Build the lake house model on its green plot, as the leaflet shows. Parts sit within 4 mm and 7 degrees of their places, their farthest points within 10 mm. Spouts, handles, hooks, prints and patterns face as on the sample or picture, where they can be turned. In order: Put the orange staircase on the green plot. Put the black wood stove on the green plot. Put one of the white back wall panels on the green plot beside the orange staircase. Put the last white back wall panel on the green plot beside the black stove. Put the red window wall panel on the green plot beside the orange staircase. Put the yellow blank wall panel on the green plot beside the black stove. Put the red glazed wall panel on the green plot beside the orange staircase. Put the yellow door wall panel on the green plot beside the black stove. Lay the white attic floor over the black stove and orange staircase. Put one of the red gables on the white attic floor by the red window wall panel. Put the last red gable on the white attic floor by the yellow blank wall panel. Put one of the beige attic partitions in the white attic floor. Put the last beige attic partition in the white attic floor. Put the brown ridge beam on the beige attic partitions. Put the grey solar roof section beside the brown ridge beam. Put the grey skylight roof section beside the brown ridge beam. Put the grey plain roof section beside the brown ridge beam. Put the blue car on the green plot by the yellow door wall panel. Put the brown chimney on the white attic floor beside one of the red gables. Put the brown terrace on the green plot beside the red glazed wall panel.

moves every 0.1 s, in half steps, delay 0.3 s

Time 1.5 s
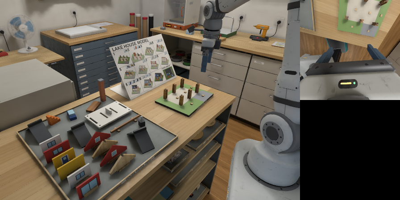C531 R563585466500600499540501591110e589491385

hold
B500500502
B500500507
B500500516
B500500527
B500500537
R498500500 B500500547
B500500557
R498500498 B500501567
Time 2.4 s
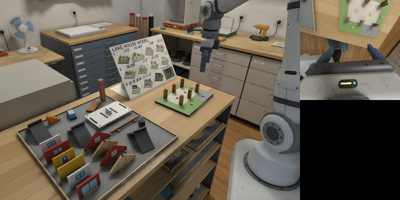C531 R560585465500600499538501593110e588491384

B500501576
B500501586
B500501595
R500500500 B500502603
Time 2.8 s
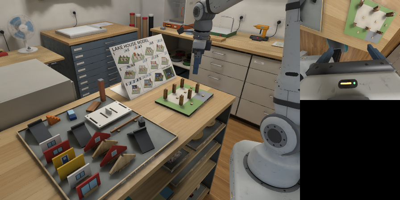C531 R550585460500600499529501596110e586491382

B500502610
R498500500500498500500 B500502614
B501503620
R498500498 B501504624
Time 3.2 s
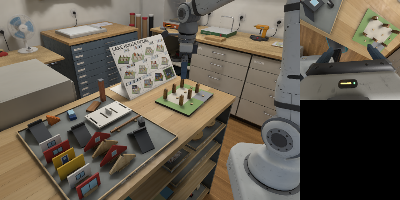C531 R530585446501600499509501600110e581491377

R498500496 B499502625
B499504627
B502509619
B500505611
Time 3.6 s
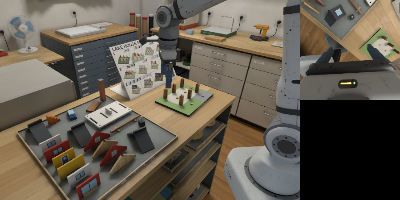C531 R510585424501600500484500599110e577491370

B498503610
B500508604
B498508600
B496504599
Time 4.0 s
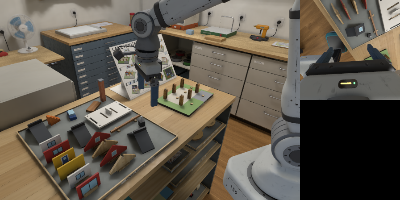C531 R495585395501600500457500590110e573491360

B498509596
B499512589
B496508582
B497510581
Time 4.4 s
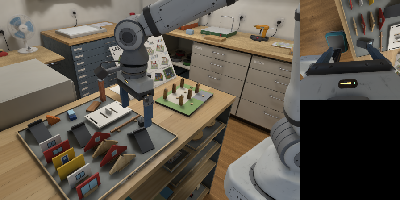C531 R489586369501600499437501578110e573491351

B498513571
R503500486 B497511567
B497511564
B498514555
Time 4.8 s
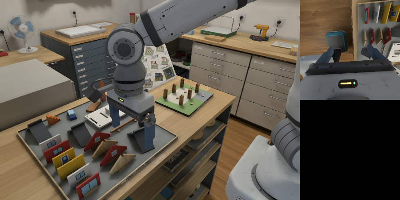C531 R488586345501600500424501565110e574491345

B499514547
R500500498500502500500 B499513539
R498500510 B501514530
B503514520
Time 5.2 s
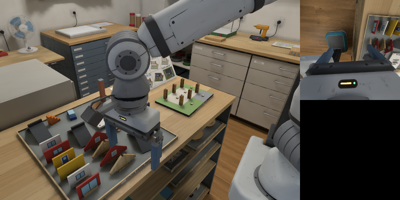C531 R491586331501600500417500555110e576491342

B508514514
R498500506 B517514512
B530514508
B540512499
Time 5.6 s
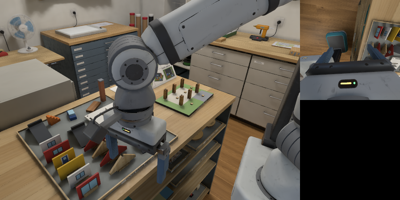C531 R493586324501600500414501551110e576491340

B546510496
B548509498
B547509499
B542509498
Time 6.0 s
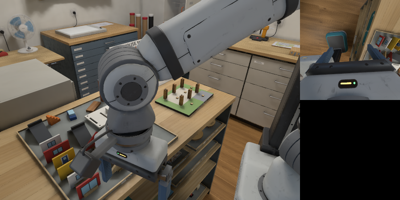C531 R489586307501600500411501546110e571491326

B534508496
B523509492
R502498502
B505509484
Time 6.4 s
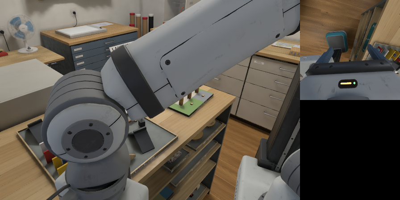C531 R483586288501600500410501543110e564491311

B504509482
B505508479
B505509471
B506509463
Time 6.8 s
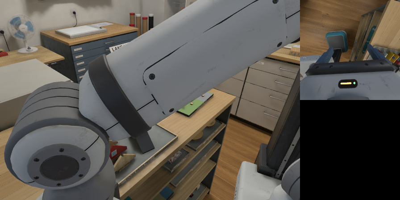C531 R481585286501600500410501544110e563491309

R502498504 B508508455
B509508446
R498502500 B510508436
B511508427
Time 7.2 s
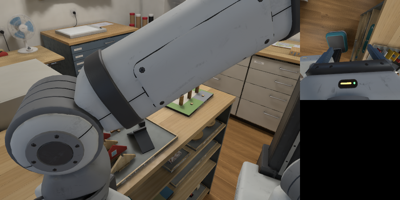C531 R479585289501600500412501547110e562491309

B512507420
R498500500 B512507412
B512507403
R502498502 B513505396
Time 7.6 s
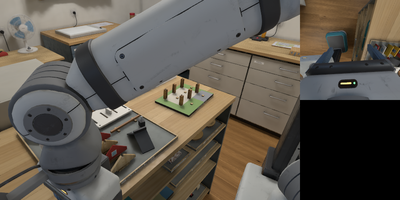C531 R474585300501600500418501557110e558491310

B514505389
R498502502500502500500 B514505383
B514504378
B516502374
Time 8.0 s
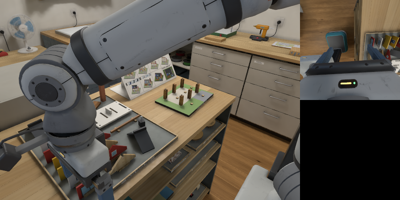C531 R469585316501600500428501569110e553491312

B516502371
B514503369
B516499366
B518496367
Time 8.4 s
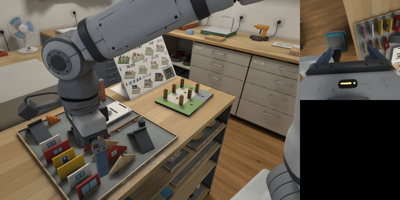C531 R466586339501600500446501584110e549491316

B515501371
B513501372
B516494381
B515495381
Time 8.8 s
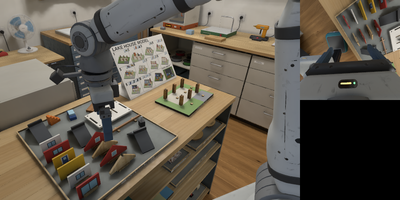C531 R470587368501600499471501596110e544491323

B514499381
B517493385
B519490393
B515497403
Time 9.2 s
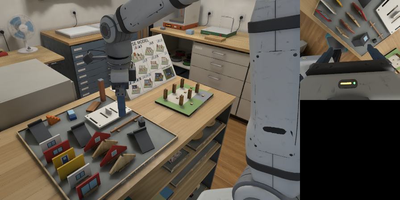C531 R485586393501600499499501600110e543491330

B515496399
B517490408
B513493415
R498500496 B509496416
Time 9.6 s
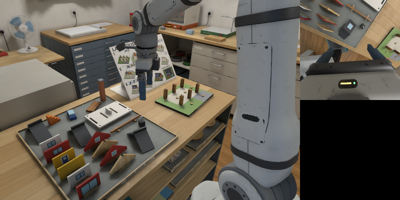C531 R504585412500600500526500597110e542491339

B511491424
B511488432
B508493438
B508491437
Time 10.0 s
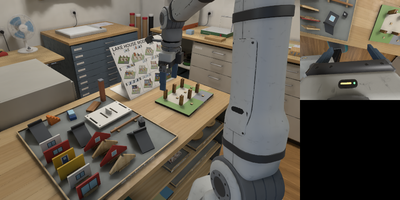C531 R521585425500600500545500589110e542491344

B508487447
B505489452
B504490452
B505487457
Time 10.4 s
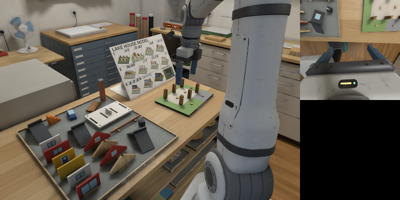C531 R537584433500600500561500579110e543491350

R500504508 B504487463
R498504506498498500500 B502488469
B502487473
B502486479
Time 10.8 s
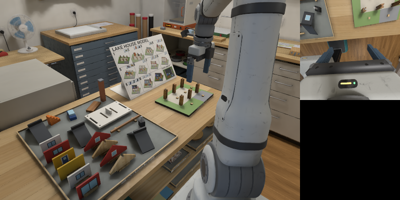C531 R550586439500600499571501570110e545491354

R500504506 B500487486
R498498496
hold
hold
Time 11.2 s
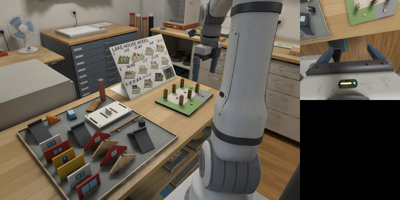C531 R555586440500600499574501567110e546491355

hold
hold
hold
hold
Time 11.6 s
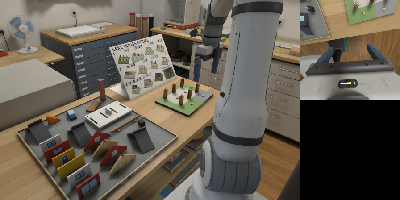C531 R555585439500600499574501567110e546491355

hold
R478504499500494500500 B500500500
R454510498500486500494
R422518498500476500500
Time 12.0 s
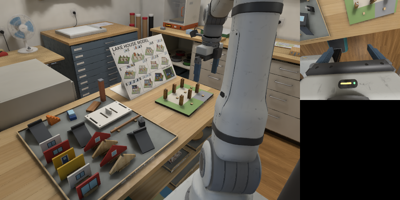C531 R555585439500600499574501567110e546491354

R398522499500468500489
R386526499500464500500
R386526497500464500495
R386526497500464502500
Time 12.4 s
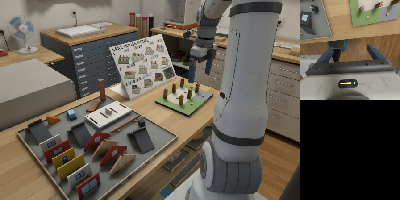C531 R545588439500600499566501575104e543492355

R384526499500464502496
R384526499500466502500
R386524497500466502495
R386524497500464502500
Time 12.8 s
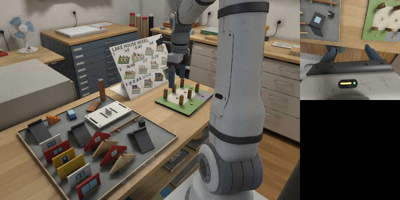C531 R521593439501600499545501589091e537493359

R386526499500464500496
R384526499502464500500
R386526499500464502495
R386524497500464502500
